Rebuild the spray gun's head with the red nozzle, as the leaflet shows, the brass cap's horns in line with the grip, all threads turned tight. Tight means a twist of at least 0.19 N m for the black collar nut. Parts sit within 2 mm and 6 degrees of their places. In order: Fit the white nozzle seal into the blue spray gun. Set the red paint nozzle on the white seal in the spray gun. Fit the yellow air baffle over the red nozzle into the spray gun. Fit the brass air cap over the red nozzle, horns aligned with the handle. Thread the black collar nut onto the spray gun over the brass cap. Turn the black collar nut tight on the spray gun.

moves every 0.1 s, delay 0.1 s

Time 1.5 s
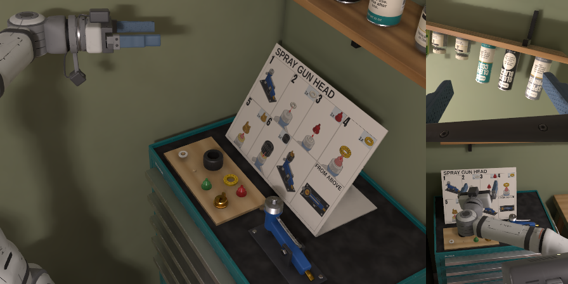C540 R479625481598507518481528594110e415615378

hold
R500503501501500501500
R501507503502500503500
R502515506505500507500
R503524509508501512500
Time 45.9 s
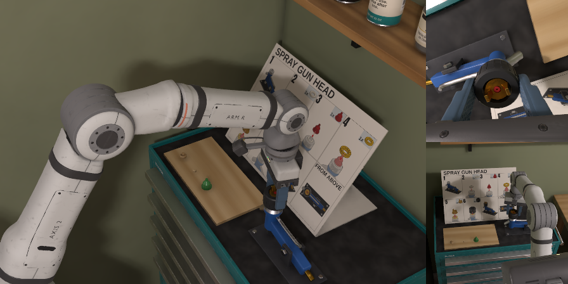C540 R541712456500600500478500597051e461628416

R500506500
R500505500
hold
hold
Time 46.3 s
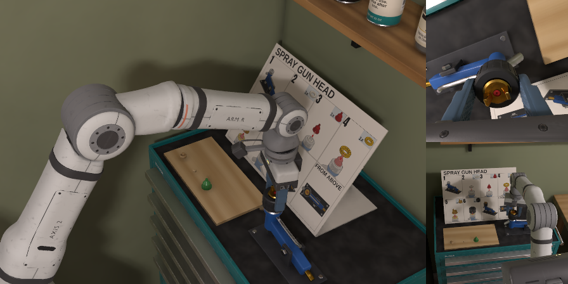C540 R541713456500600500478500598051e461628416

R501501500501522500500
R501501500501545500500
R501501500500553500500
R501501500501554499500
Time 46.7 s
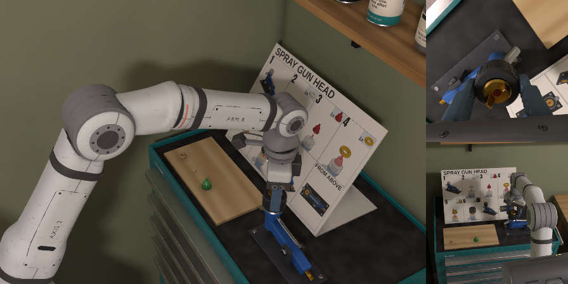C540 R541713456500600500520500598051e461628416

R501501500501554499500
R501501500501554500500
R501501501501554499500
R501501501500554499500
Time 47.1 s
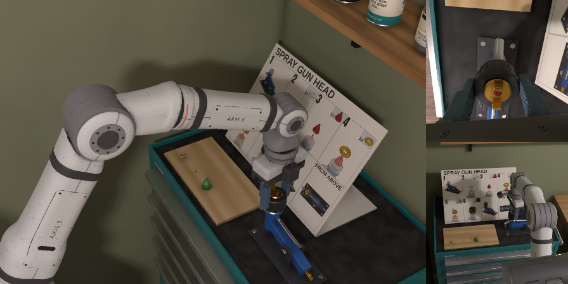C540 R541713456500600500584500554051e461628416

R501501501500553499500
R501501501501553499500
R501500501501554499500
R501500501500554499500
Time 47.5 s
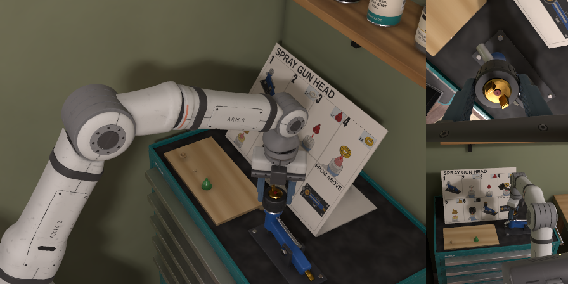C540 R541713456499600500597501477051e461628416

R501500501500554499500
R501500500500554499500
R501500500500554499500
R501500500500554499500
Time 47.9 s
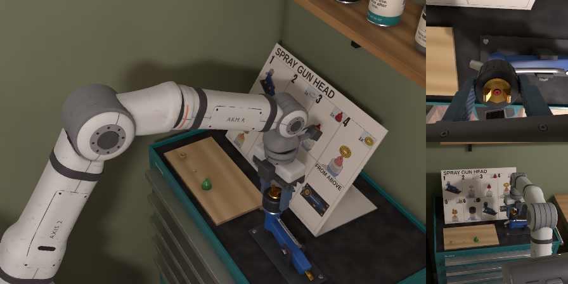C540 R541713456499600500551500414051e461628416

R502500500500553499500
R502500500500553499500
R502500500500554499500
R501500500500554499500
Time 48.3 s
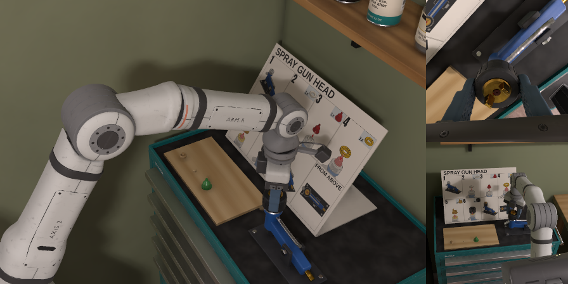C540 R541713456499600500474500403051e461628416

R501500500500554500500
R501500500500554500500
R501500500500553500500
R501500500500553500500
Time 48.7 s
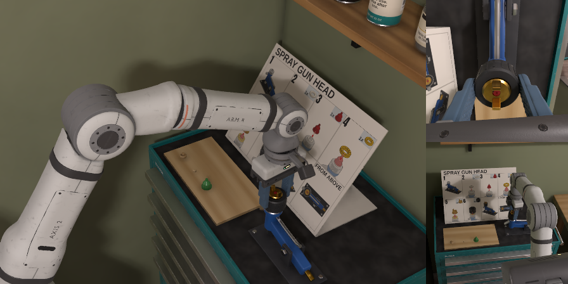C540 R541713456500600500412500452051e461628416

R501500500500553500500
R501500500500553500500
R501500500500554500500
R501500500500552500500
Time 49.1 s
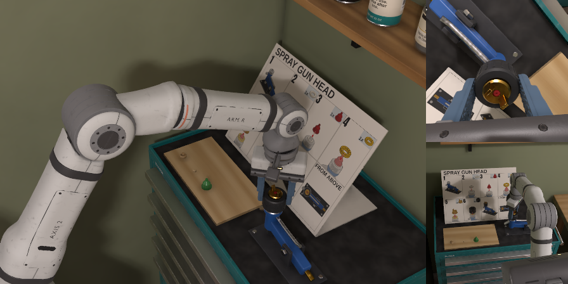C540 R541713456500600500404500529051e461628416

R501500500500542500500
R501500500500530500510
R501500500500517500509
hold
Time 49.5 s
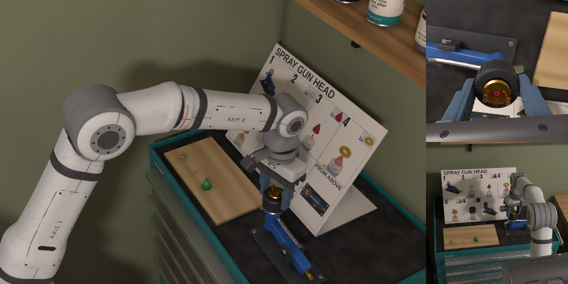C540 R541713456500600500435500576055e461628416

hold
hold
hold
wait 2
R499499500500477500500
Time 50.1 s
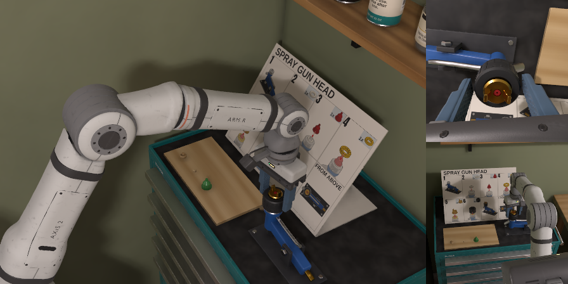C540 R541713456500600500436500577060e461628417

R500499500500454500500
R500500500500445500500
R500500500500445500500
R500500500500445500500
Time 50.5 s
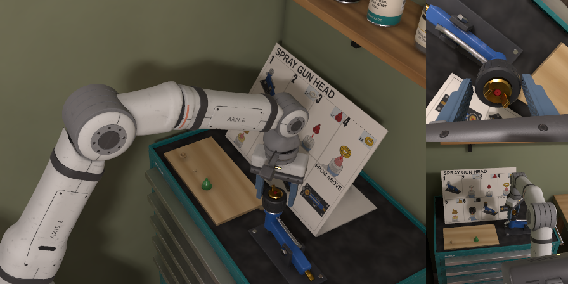C540 R541713456500600500403500523060e461628417

R500500499500444500500
R500500499500444500500
R500499500500445500500
R499499500500445500500
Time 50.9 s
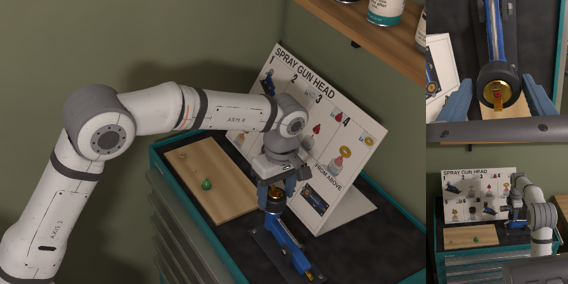C540 R541713456500600500418500443060e461628416

R499500500500445500500
R500500500500445500500
R501500500499445500500
R500500500499445500500
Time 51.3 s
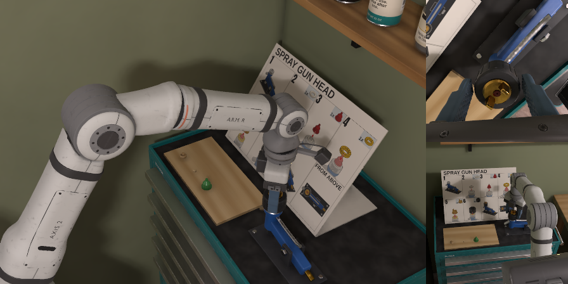C540 R541713456500600500486500401060e461628416

R500500500500444500500
R500499500500444500500
R500499500500445500500
R500500500500445500500
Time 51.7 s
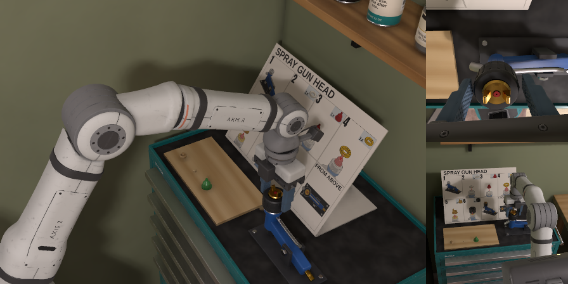C540 R541713456500600500564500423060e461628416

R500500499499445500500
R500500500499445500500
R499500501500445500500
R500500500500445500500
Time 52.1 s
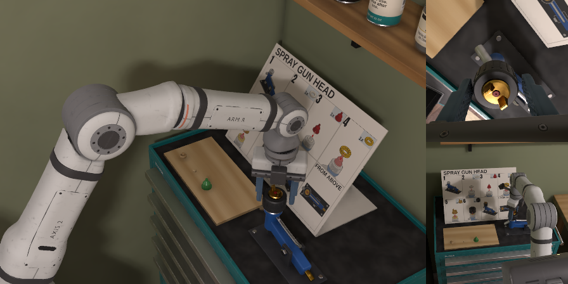C540 R541713457500600500600500496060e461628417

R500499499500448500500
R500500500500467500500
R500500500
hold
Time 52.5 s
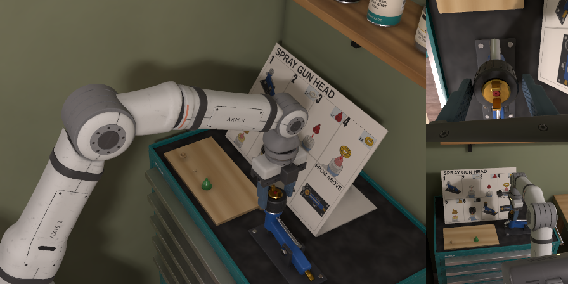C540 R541713456500600500585500553060e461628416

R500500500500500500484
hold
hold
R500499500
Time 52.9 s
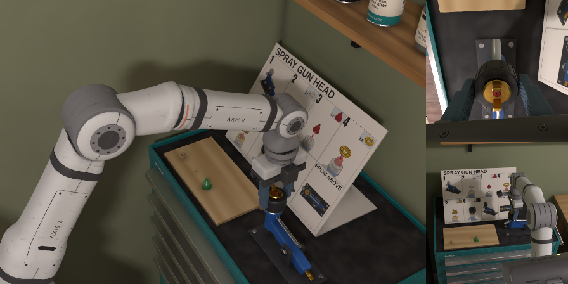C540 R541714456500600500585500553052e461628416

R501499500500504500500
R501499500500523499500
R501499500500542499500
R501499500500551500490
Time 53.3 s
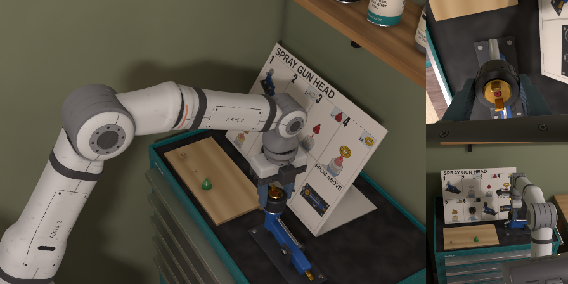C540 R541714456500600500595500533051e461628416

R501499500501553499500
R501499500501553499500
R501499500500553499500
R501499500500553499500
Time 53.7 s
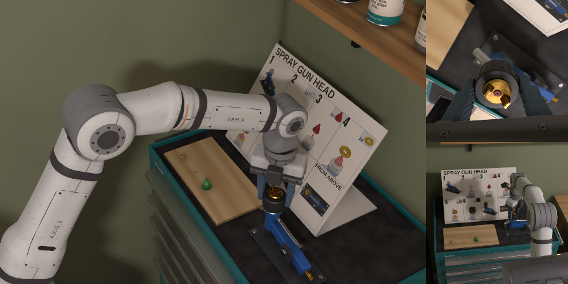C540 R541714456500600500590500456051e461628416

R501499500500553499500
R501499500500553499500
R501499500500553499500
R501499500500553499500
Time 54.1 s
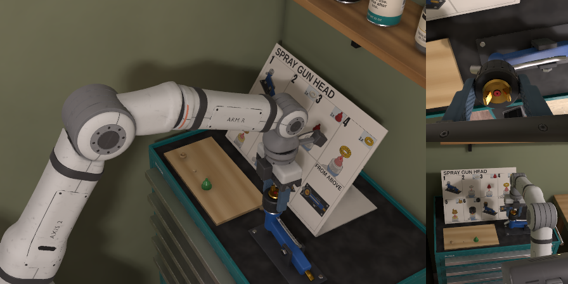C540 R541714456499600500531500405051e461628416

R501499500500553499500
R501499500500553499500
R501499500500553499500
R501499500500554499500
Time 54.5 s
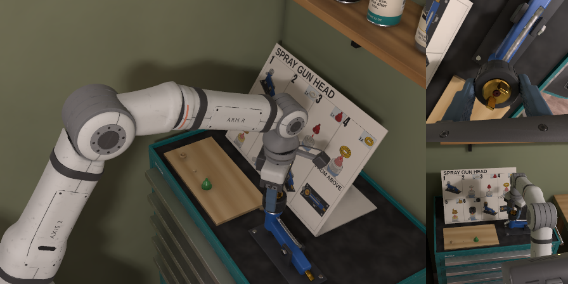C540 R541714456499600500454500411051e461628416

R501499500500554499500
R501499500500553499500
R501498500500553499500
R501498500500553499500
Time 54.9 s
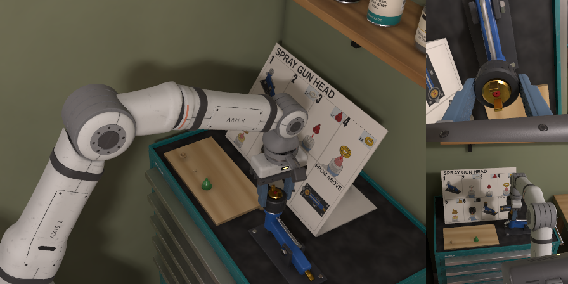C540 R541714456499600500404499471051e461628416

R501498500500553499500
R501498500500553499500
R501498500500551499500
R501498500500542499500
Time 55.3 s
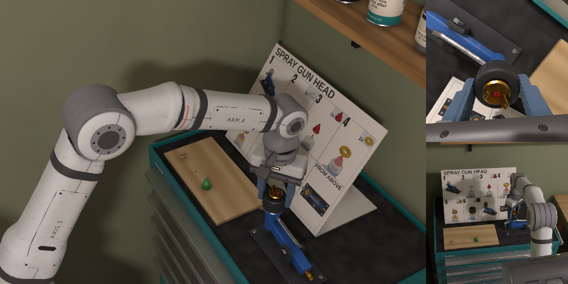C540 R541714456499600500412499548051e461628416

R501498500500530499510
R501498500500516499509
hold
R500500500500501500500
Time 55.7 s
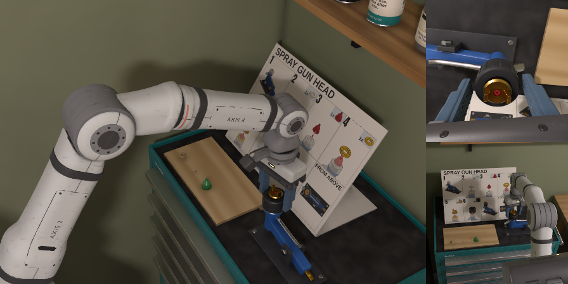C540 R541713456500600500436500577060e461628416

hold
hold
hold
R499500500500476500500
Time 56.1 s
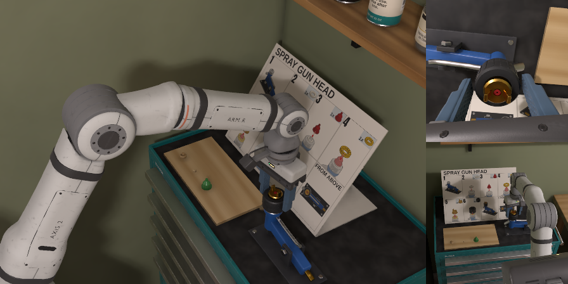C540 R541713456500600500436500577060e461628416

R499500500500453500500
R500499500500446500500
R500499500500445500500
R500500499500445500500
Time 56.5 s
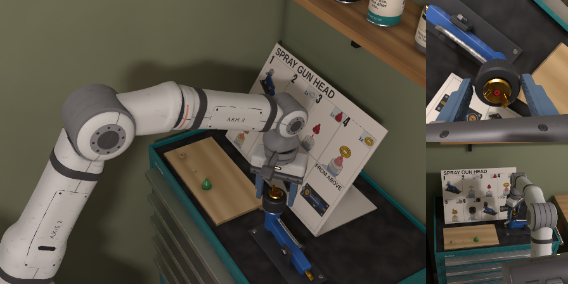C540 R541713456500600500403500523060e461628416

R500500499499445500500
R500500500499445500500
R500500501500444500500
R500500500500444500500
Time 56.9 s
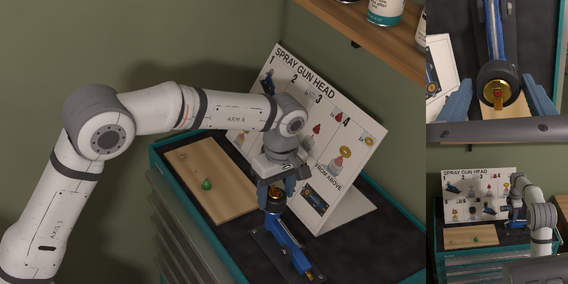C540 R541713456500600500418500443060e461628417

R500499499500445500500
R500499500500445500500
R500500500500445500500
R500500500499445500500
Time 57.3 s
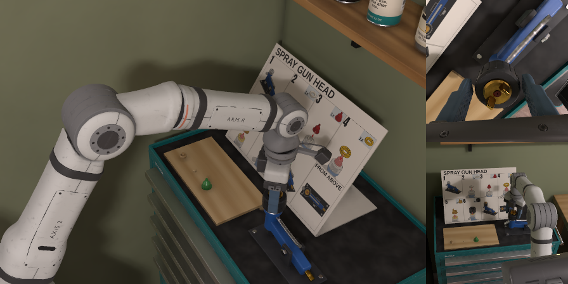C540 R541713456500600500487500401060e461628416

R500500500499445500500
R500500500500444500500
R500500499500444500500
R499499499499445500500
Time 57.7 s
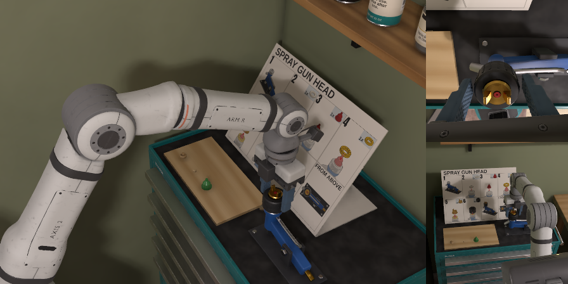C540 R541713456500600500564500424060e461628416

R499499500499445500500
R500500501500445500500
R501500500500445500500
R500500500500445500500
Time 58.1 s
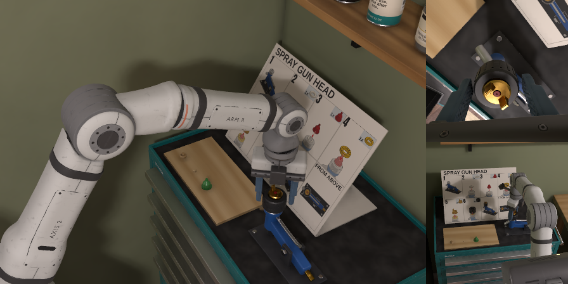C540 R541713456500600500600500496060e461628416

R500500500500448500500
R500500500500468500500
R500500500500489500500
hold
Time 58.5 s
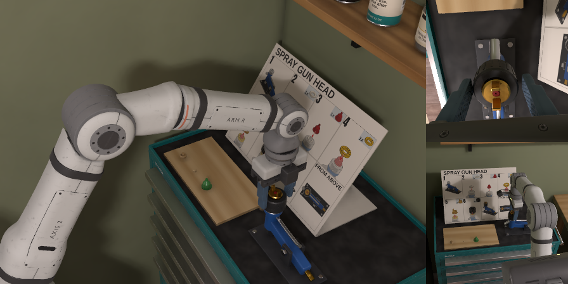C540 R541713456500600500585500553060e461628416

R500499500500500500484
hold
hold
hold
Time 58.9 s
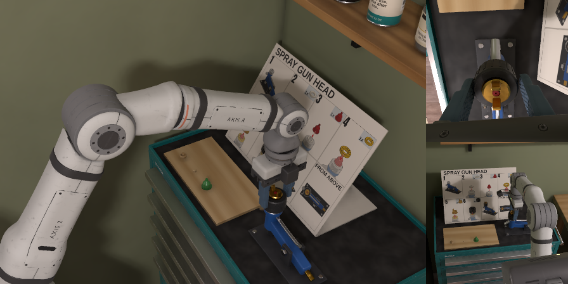C540 R541713456500600500585500553052e461628416

hold
hold
R501500500500504499500
R501500500500522499490
R501500500500542500500
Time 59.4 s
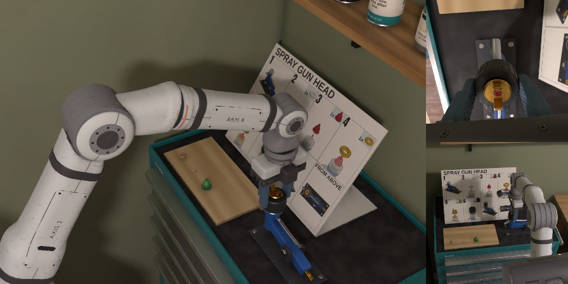C540 R541713456500600500588500548051e461628416

R501500500500551500500
R501500501500553499500
R501500501500554499500
R501500501500554500500
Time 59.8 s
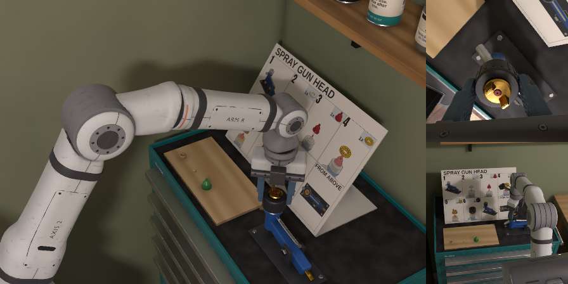C540 R541713456500600500597500475051e461628416

R501500500500553499500
R501500500500553499500
R501500500500554499500
R501500500500554499500
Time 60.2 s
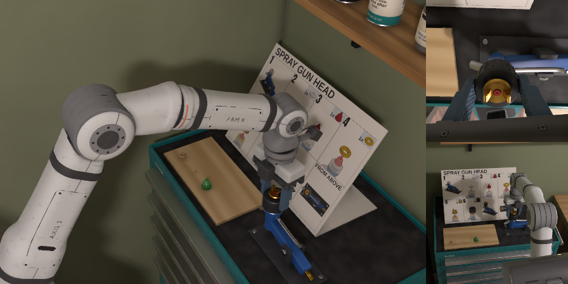C540 R541713456500600500550500413051e461628416

R501500500500553499500
R501500500500553500500
R501500500500553500500
R501500500500553499500
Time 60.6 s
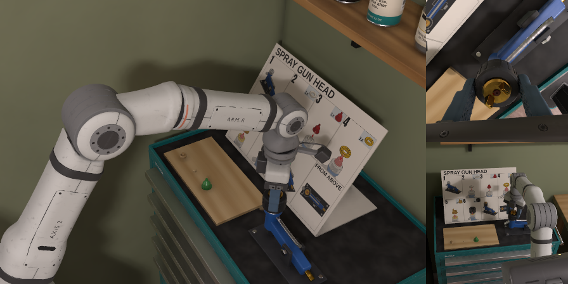C540 R541713456499600500473500404051e461628416

R501500500500553499500
R501499500500554500500
R501499500500553500500
R501499500500553499500
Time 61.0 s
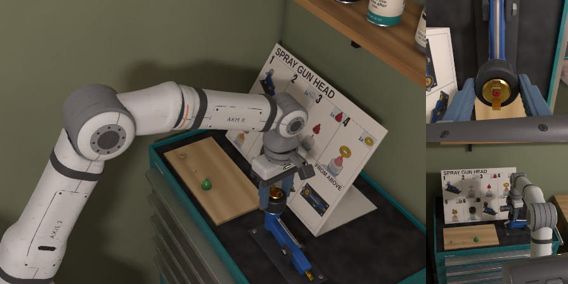C540 R541713456499600500412499453051e461628416

R501499500500553499500
R501499500500553499500
R501499500500553499500
R501499500500551499500
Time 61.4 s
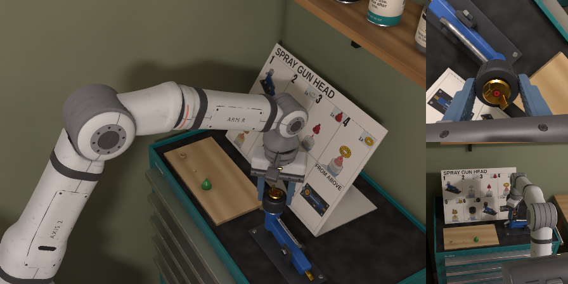C540 R541714456499600500405499530051e461628417

R501499500500542499500
R501499500500530499510
R501499500500516499509
hold
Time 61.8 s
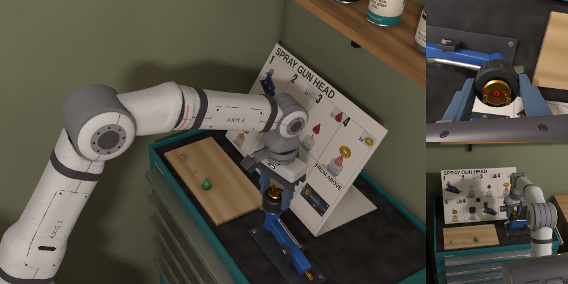C540 R541714456499600500435499576052e461628416

hold
R499500500500500500500
hold
hold
R500500500500477500500
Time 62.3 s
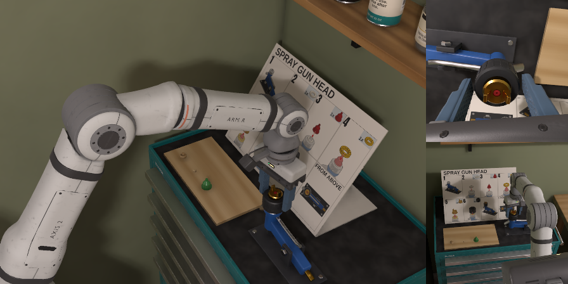C540 R541713456500600500436500577060e461628416

R500500500500454500500
R500500500500445500500
R500499499500445500500
R500499499500445500500
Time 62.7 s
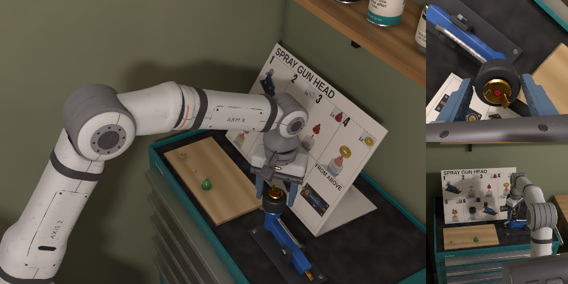C540 R541713456500600500403500523060e461628416

R500500500500445500500
R500500500500445500500
R500500500500445500500
R500500500499444500500
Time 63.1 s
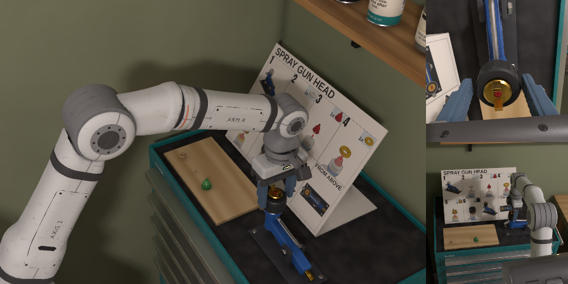C540 R541713456500600500417500444060e461628416

R500500500499444500500
R500500500500445500500
R500499499500445500500
R499499500500445500500
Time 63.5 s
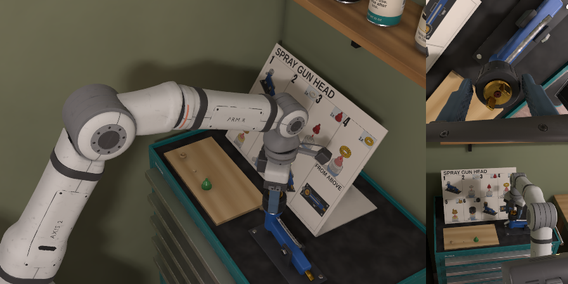C540 R541714456500600500486500401060e461628416

R499500500500445500500
R500500500500445500500
R501500500499445500500
R500500500499445500500
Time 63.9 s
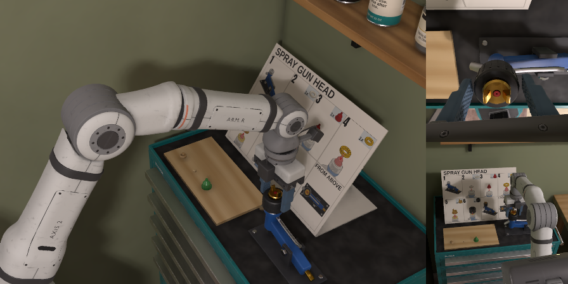C540 R541713456500600500564500423060e461628416

R500500500500444500500
R500499500500444500500
R500499500500445500500
R500500500500445500500
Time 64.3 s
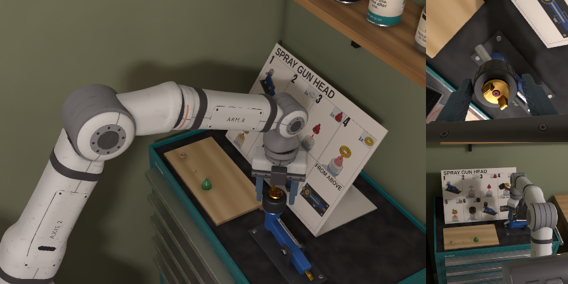C540 R541713456500600500600500496060e461628416

R500500499500449500500
R499500500500468500500
hold
R500500500500498500500
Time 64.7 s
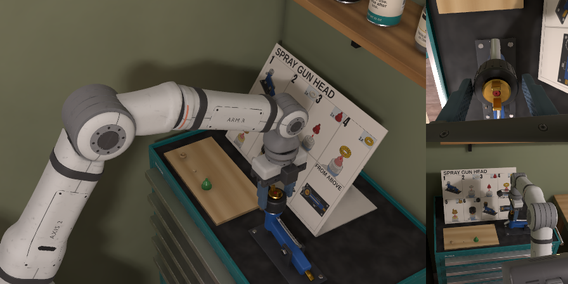C540 R541713456500600500585500553060e461628416

R500499499500500500484
hold
R500500500
hold
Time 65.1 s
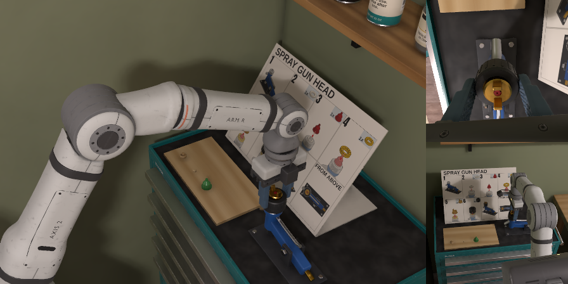C540 R541713456500600500585500553052e461628416

R501500501500504499500
R501500501500522499500
R501500501500543500490
R501500501500553500500
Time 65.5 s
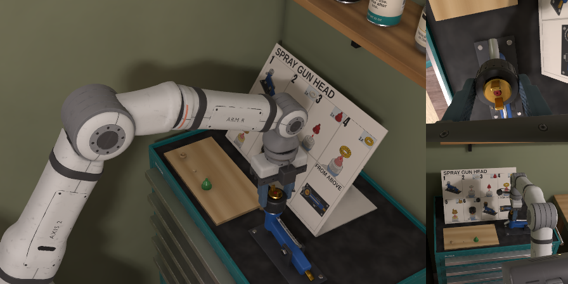C540 R541713456500600500595500533051e461628416

R501500501500554499500
R501500501500554499500
R501500501500555500500
R501500501500555499500
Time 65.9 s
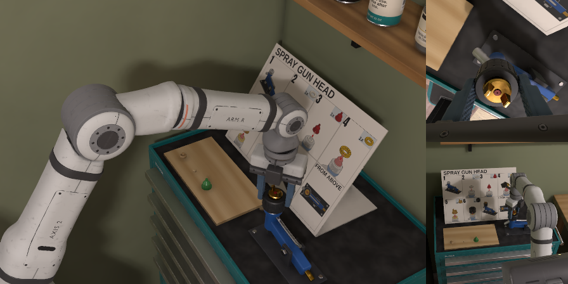C540 R541713456500600500589500454051e461628416

R501500501500555499500
R502500501500555499500
R502500501500555499500
R502500500500554499500
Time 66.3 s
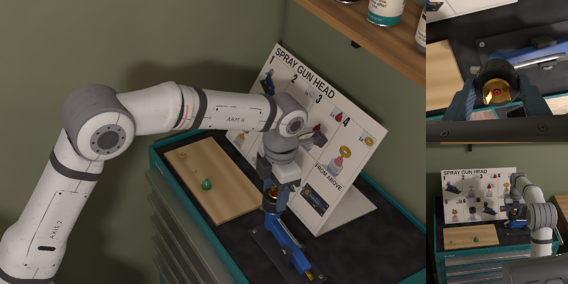C540 R541713456499600500528500404051e461628417

R502500500500554499500
R502500500500555499500
R502500500500555499500
R502500500500555499500
